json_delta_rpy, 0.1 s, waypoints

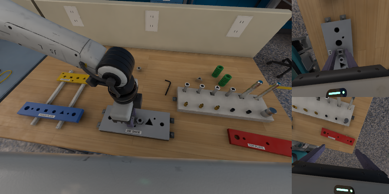R 220 -463 201, 0 0 -100, 0 -100 0, 128. L 312 65 38, 0 -1 -100, 99 -10 0, 38. Camera 141 3 449, 56 2 -83, 4 -100 0

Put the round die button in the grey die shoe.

{"right": {"position": {"x": -0.2, "y": 0.0, "z": -0.1}, "rotation": {"roll": 0.0, "pitch": 0.0, "yaw": -0.1}}, "left": {"position": {"x": 0.0, "y": 0.1, "z": 7.0}, "rotation": {"roll": -0.1, "pitch": 0.2, "yaw": 0.0}}}
